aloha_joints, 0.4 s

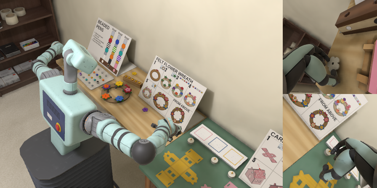R joints 76 118 -83 133 75 -38 57, 423 -385 112, 1 0 -100, 99 10 1, 21, tips 13 16 91, 14 63 91, 5 37 62. L joints 7 73 12 56 70 -58 45, 397 788 6, 2 3 -100, -56 -83 -3, 16, tips 14 -18 90, 14 -57 92, 5 -37 59. Torso joints 174. Base. Camera -312 -992 1253, 48 57 -66, 77 -64 0
[0.120, 1.270, 0.212, 0.981, 1.214, -1.015, 0.789, 0.19, 0.014, -0.018, 0.090, 0.014, -0.057, 0.092, 0.005, -0.037, 0.059, 1.326, 2.059, -1.452, 2.323, 1.307, -0.661, 0.998, 0.26, 0.013, 0.016, 0.091, 0.014, 0.063, 0.091, 0.005, 0.037, 0.062, 0.174, 0.000, 0.000, 0.000]

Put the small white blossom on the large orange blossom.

[0.058, 1.296, 0.258, 1.042, 1.263, -1.023, 0.757, 0.18, 0.013, -0.019, 0.090, 0.014, -0.056, 0.091, 0.005, -0.037, 0.059, 1.326, 2.060, -1.452, 2.324, 1.307, -0.660, 0.997, 0.26, 0.013, 0.016, 0.091, 0.014, 0.063, 0.092, 0.005, 0.037, 0.062, 0.174, 0.000, 0.000, 0.000]
